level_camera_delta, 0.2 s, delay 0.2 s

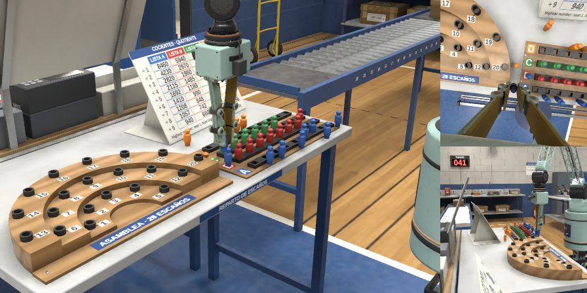R 10 525 1327, 1 100 2, 64 -2 76, 20. Base. Camera 1487, 0 39 92, 100 0 0

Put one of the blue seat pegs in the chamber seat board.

R426504429498500502491 B500500500
